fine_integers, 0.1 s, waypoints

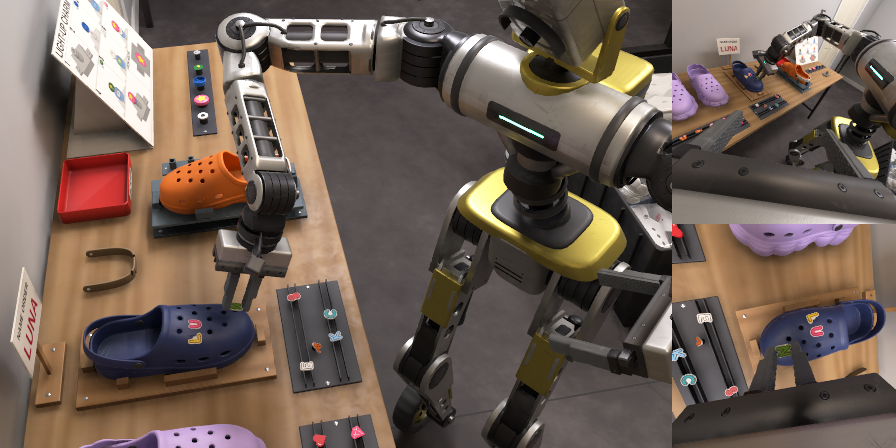R 475 -246 924, 39 -7 -92, 75 -55 36, 21. L 318 227 1164, 3 -90 -43, -100 -5 5, 110. Base. Camera 892 376 1830, -51 -49 -71, -68 73 -1
47450,-24631,92415,25217,13365,4612,2117,31753,22701,116400,15826,-14588,9564,11000,0,0,0

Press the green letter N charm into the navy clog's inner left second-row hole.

50724,-30003,92635,25708,12723,3353,1800,31775,22727,116368,15831,-14592,9559,11000,-46,1,-4
